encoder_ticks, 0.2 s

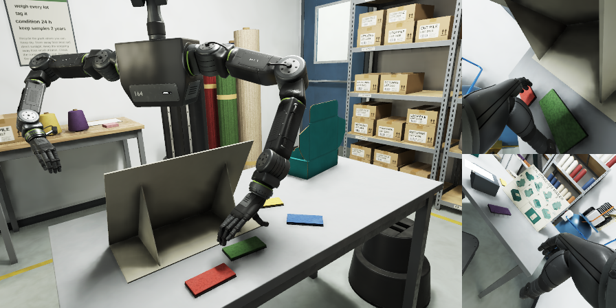R joints 37 96 -78 118 136 -27 -88, 323 -320 962, 6 12 -99, 42 90 14, 73, tips 13 -3 105, 17 82 106, 3 82 105, -10 82 102, -23 82 89. L joints 60 73 -107 86 141 -15 -84, 433 399 846, 6 6 -100, -70 71 0, 81, tips 13 31 89, 17 -110 90, 3 -111 91, -10 -111 88, -26 -105 70. Torso joints 844. Base. Camera 1096 575 1281, -92 -28 -29, -28 96 -5
2464,3141,1164,3395,3595,1736,1046,73,13,-3,105,17,82,106,3,82,105,-10,82,102,-23,82,89,2728,2881,825,3022,3651,1875,1098,81,13,31,89,17,-110,90,3,-111,91,-10,-111,88,-26,-105,70,844,0,0,2048

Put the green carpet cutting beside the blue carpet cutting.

2464,3142,1165,3396,3594,1736,1048,73,13,-3,105,17,82,106,3,82,105,-10,82,102,-24,82,89,2601,2838,943,2949,3711,1857,1002,81,13,31,89,17,-110,90,3,-110,92,-11,-111,87,-26,-106,69,843,0,0,2048
